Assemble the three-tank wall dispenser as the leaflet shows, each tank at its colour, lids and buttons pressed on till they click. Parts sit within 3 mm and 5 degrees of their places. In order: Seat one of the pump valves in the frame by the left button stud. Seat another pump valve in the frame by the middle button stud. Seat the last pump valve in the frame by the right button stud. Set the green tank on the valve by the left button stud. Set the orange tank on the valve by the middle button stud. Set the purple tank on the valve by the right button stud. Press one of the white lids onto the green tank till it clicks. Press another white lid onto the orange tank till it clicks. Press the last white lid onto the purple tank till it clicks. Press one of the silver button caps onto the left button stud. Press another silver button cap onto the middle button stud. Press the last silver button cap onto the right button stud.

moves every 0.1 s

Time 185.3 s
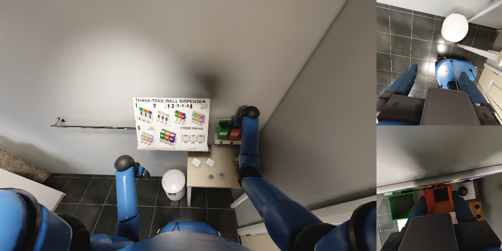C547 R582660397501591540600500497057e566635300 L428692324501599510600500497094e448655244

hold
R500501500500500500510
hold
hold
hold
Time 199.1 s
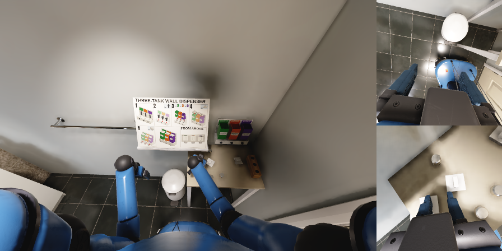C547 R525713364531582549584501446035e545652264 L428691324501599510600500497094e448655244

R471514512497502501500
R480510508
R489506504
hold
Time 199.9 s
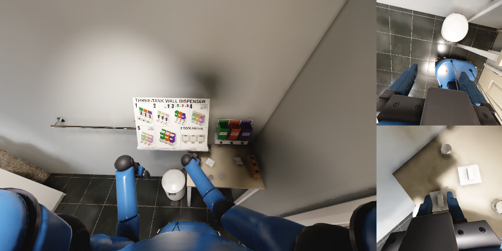C547 R517717367530583547583500445035e538649273 L428691324501599510600500497094e448655244

R501515502
R501517502
R500516500
R500509500
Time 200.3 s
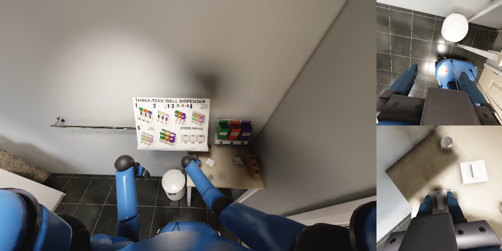C547 R517725368531583547583500445035e537648275 L428691324501599510600500497094e448655244

hold
hold
R500500499500500500465
hold
hold
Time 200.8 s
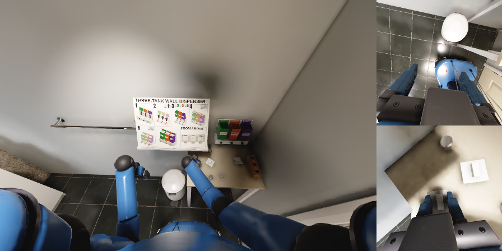C547 R517725368531583547583500445035e537648276 L428691324501599510600500497094e448655244

hold
hold
R500499500
R500498500
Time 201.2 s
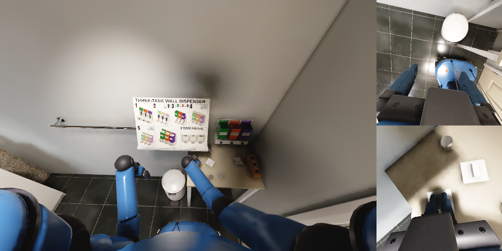C547 R517725368531583547583500445012e537648276 L428691324501599510600500497094e448655244

R500491499
R502483497
R509477489501497501500
R516472480502495501500
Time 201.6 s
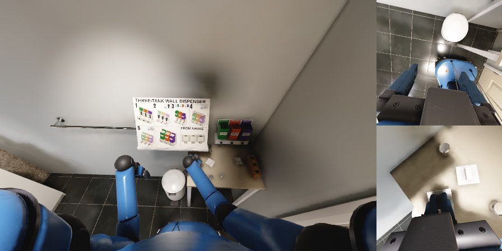C547 R520717364528583548585502448012e541650270 L429692324501599510600500497094e449655244

R522466476504494501500
R525461477504493501500
R526459480504493500500
R525457485504493500500
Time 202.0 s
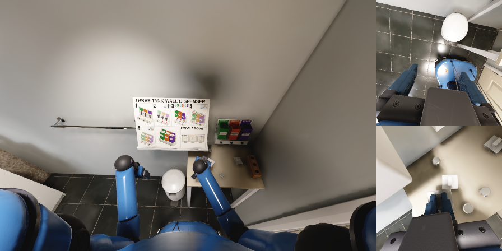C547 R530699355521580556590506457012e551655252 L428691324501599510600500497094e448655244

R525455492504492499500
R525453498504492498500
R524453504504492498500
R524454509503492498500
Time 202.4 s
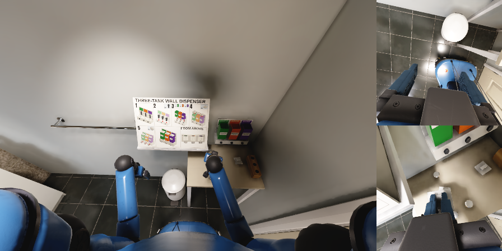C547 R541679355515577563595506470012e555655244 L428691324501599510600500497094e448655244

R523455515502493498500
R520456521501493497500
R518458528500493497500
R517462532499494498500
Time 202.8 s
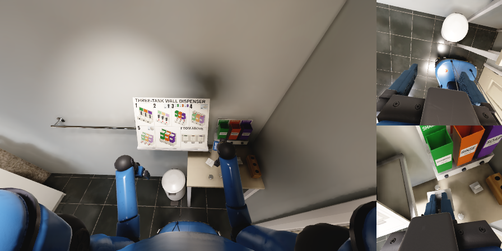C547 R550659365511576565598503480012e553654256 L428691324501599510600500497094e448655244

R517467536498494498500
R516471540497494498500
R515478543496494499500
R514485545495495500500
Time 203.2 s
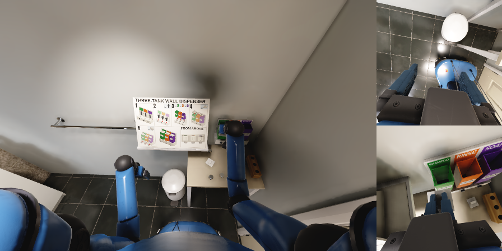C547 R557648383506579561599500489012e554648279 L428691324501599510600500497094e448655244

R513493542495495500500
R512499537495495500500
R509502527497496500500
R506502517498498500500
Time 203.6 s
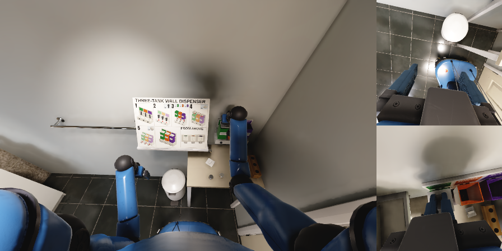C547 R562648398502583556600500496012e557640295 L428692324501599510600500497094e448655244

R502502507499499500500
R500500501
hold
hold
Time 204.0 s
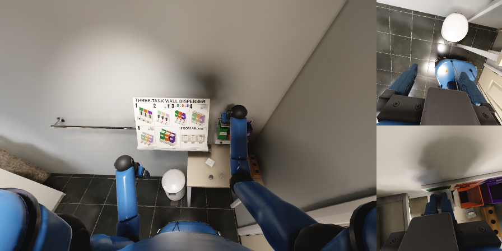C547 R562648399502583555600500497012e558638297 L428691324501599510600500497094e448655244

R500507499
R499513499501500500500
R499516499
R500517499
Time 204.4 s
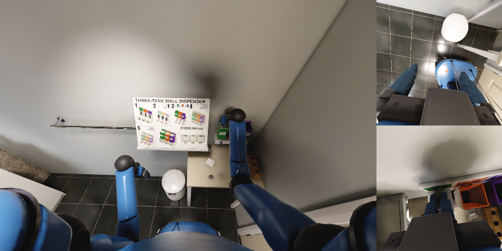C547 R562653399502582557600500497012e557640295 L428691324501599510600500497094e448655244

R500519499
R500525499
R500527500
R501526501496500501500
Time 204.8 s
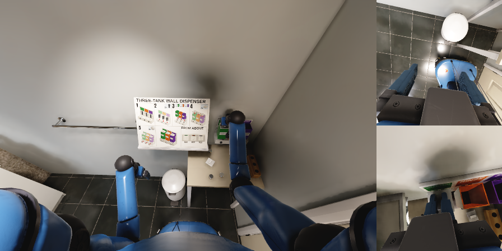C547 R562653401503580560600499496012e558641296 L429692325501599511600500497094e449655246

R501517500
R500508500
R500500500
R500495499
